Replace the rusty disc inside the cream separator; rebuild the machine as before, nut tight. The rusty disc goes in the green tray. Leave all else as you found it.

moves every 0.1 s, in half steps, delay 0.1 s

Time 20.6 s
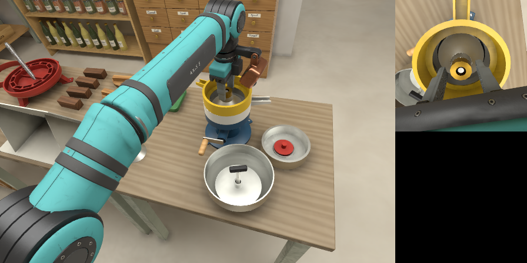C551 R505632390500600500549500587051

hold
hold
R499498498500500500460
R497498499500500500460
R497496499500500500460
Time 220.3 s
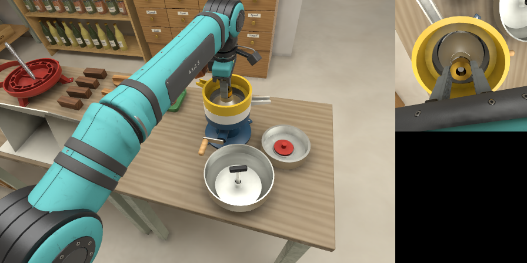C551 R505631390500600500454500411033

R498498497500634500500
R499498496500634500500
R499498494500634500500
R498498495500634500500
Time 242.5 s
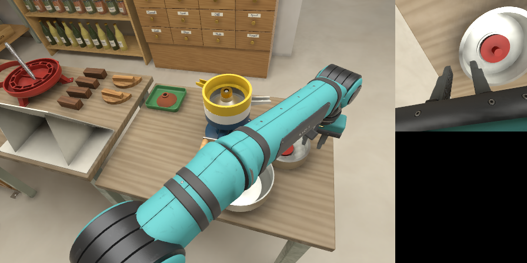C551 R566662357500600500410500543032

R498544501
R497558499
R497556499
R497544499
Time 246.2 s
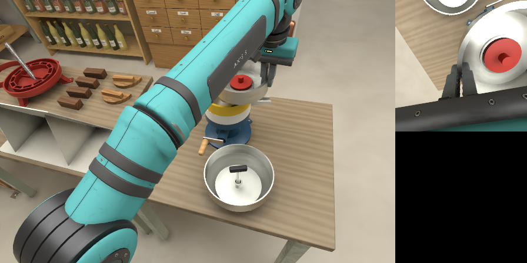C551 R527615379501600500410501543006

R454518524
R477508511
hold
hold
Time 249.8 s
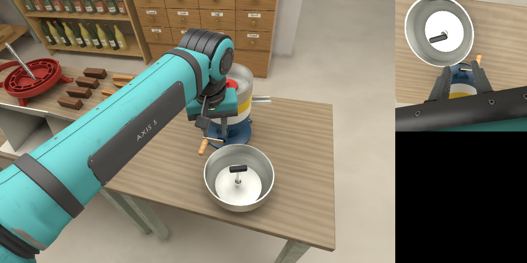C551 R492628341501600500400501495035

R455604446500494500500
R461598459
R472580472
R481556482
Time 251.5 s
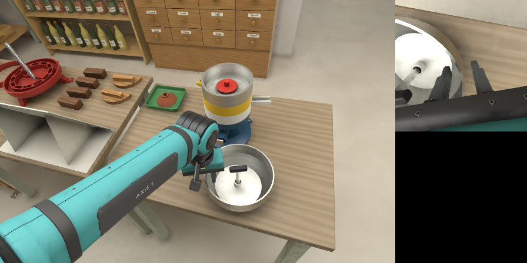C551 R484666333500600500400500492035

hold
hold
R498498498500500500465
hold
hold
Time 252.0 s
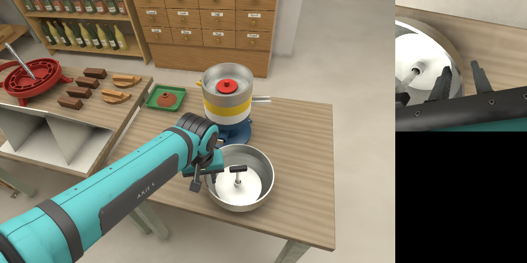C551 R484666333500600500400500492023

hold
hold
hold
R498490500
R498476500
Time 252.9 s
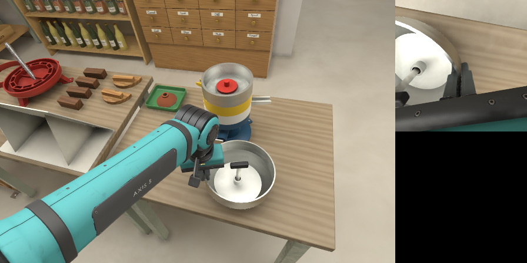C551 R484655333499600500400499492012

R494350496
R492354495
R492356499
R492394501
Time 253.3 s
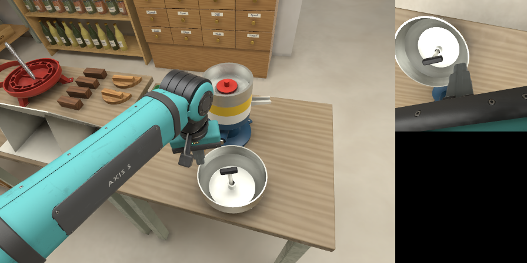C551 R483630332500600500400500492000

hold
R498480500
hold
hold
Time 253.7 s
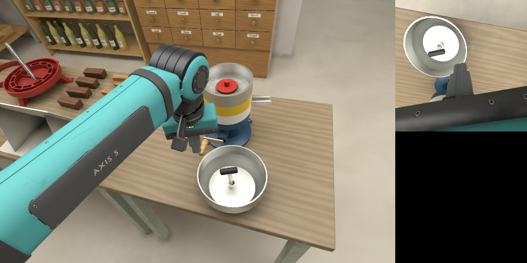C551 R482623333500600500400500492000

R496510498
R494524498500500500534
R490554497
R486578497
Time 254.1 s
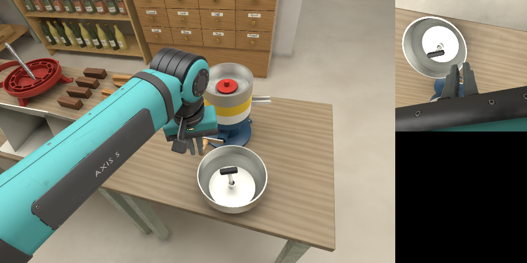C551 R482627333500600500400500492030

R484596497
R482598497
R486580497
R488556497
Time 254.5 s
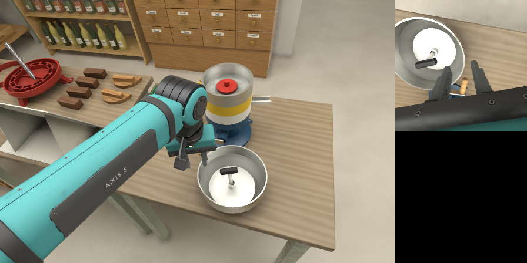C551 R479643332500600500400500492034

R494528498
hold
R498500498
hold
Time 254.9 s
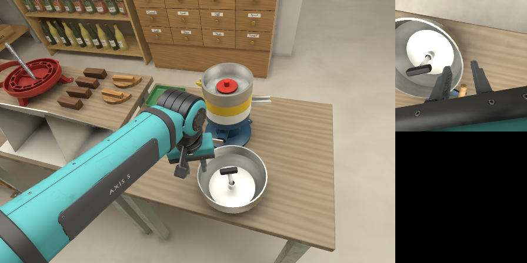C551 R479647332500600500400500492034

hold
R498508500
R498522500500500502500
R498546498
R498566498
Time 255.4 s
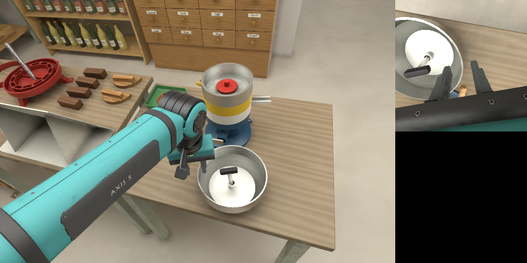C551 R479650332500600500400500492034

R498576498
R498576498
R498562498
R498544498
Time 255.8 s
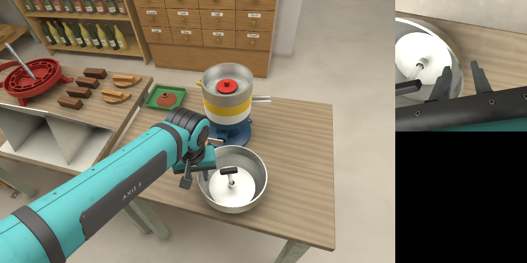C551 R479664332499600500400499492034

R498522498
hold
hold
hold
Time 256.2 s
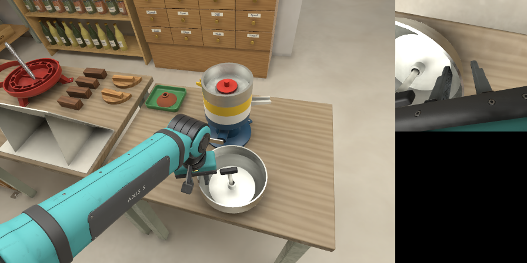C551 R479666332499600500400499492034

R498498500500500500466
hold
hold
hold
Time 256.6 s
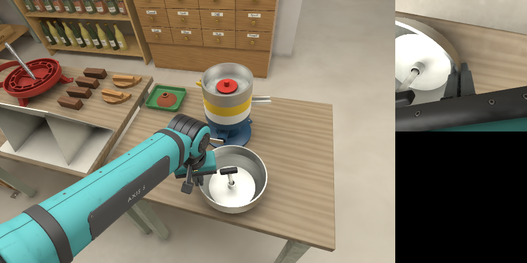C551 R479666332500600500400500492003

R498496498500500500500
R498484498
R498464498
R500428498
R502394498
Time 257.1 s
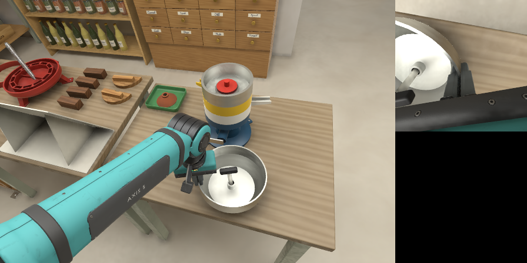C551 R479664332498600500400498492003

R502366498
R502354500
R504350502
R504348504
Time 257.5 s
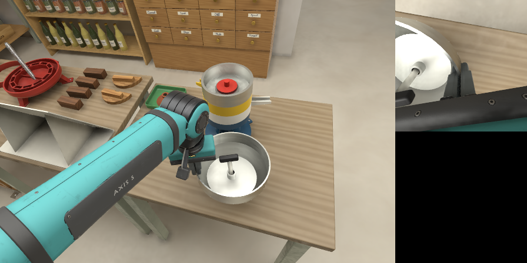C551 R479642332498600500400498493003

R505350508
R505350514
R502354526
R501360542
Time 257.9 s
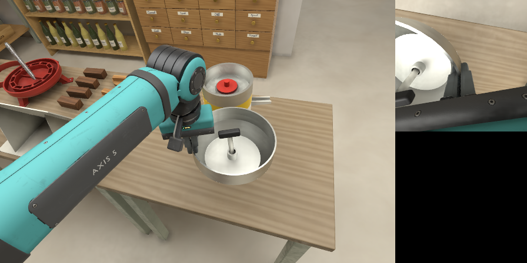C551 R480618334498600500400498493003

R497380568
R497402596
R497432620
R498458634
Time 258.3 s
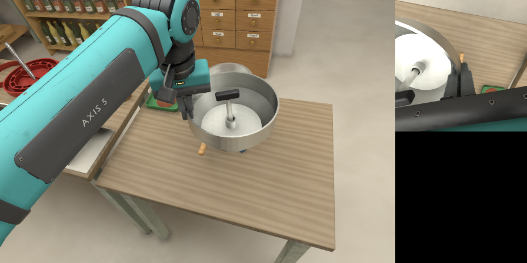C551 R480598346499600500400499492003

R499480640
R501494641
R502504637
R500510626
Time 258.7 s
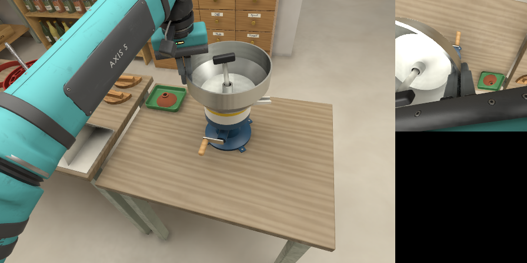C551 R480595370499600499400499492003

R500510600
R499508570
R499502536
hold
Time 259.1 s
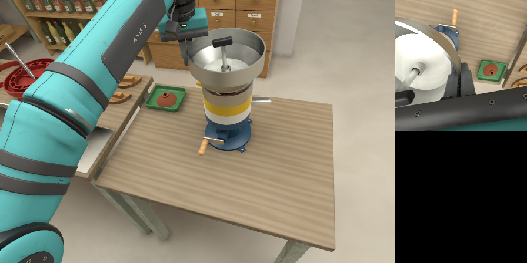C551 R481598387498600500400498492003

hold
R498496498500500496500
hold
hold
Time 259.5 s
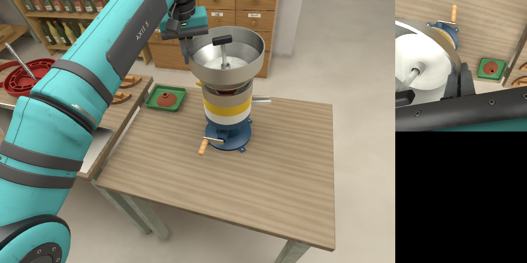C551 R481598388499600500400499492003

R500502500500500496500
R500510500
R500518500
R500522498500500496500
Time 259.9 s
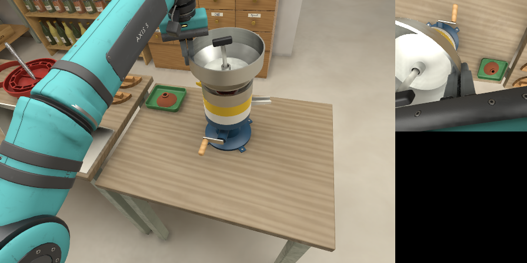C551 R481601388499600500400499492003

R500522498
R498516498
R498508498
hold
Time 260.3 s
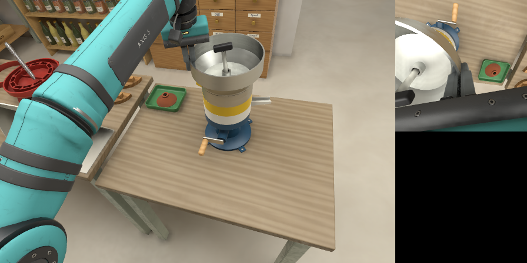C551 R481604388500600500400500492003

hold
hold
R498500498500500500532
R498498498
hold
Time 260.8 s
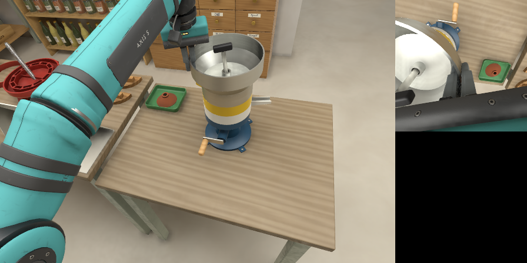C551 R481604388500600500400500492026

hold
hold
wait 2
R498482500
R498464500
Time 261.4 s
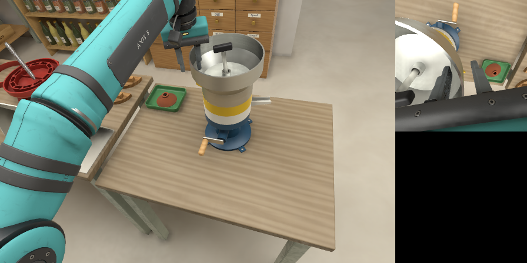C551 R481603388500600500400500492035

R498432498
R496410498500500500540
R490400493500500500540
R479408490500500500540
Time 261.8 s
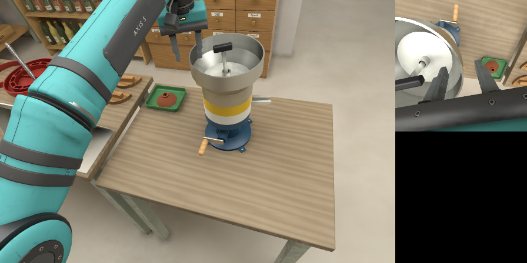C551 R481591388500600500400500492069

R452428476500500500540
R429450464500500500525
R425472462
R440488469
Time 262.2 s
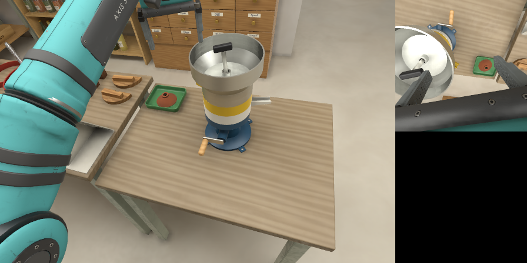C551 R471581383500600500400500492110

R465500483
hold
hold
R498496496
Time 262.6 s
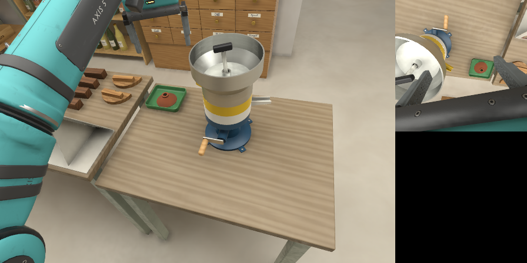C551 R467581382500600500400500492110

hold
hold
hold
hold
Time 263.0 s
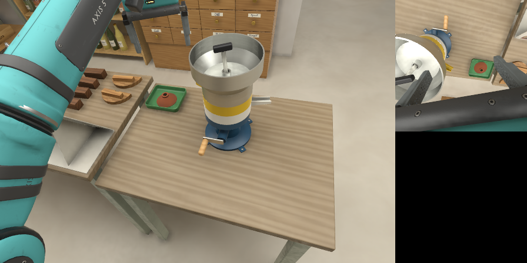C551 R467581381500600500400500492110

hold
hold
hold
hold
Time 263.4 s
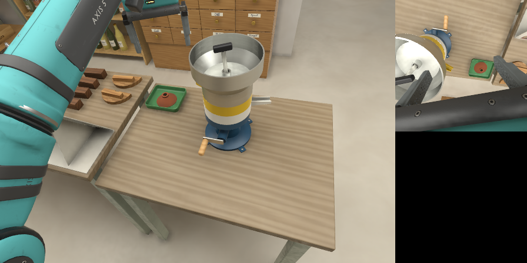C551 R467581381500600500400500492110

done
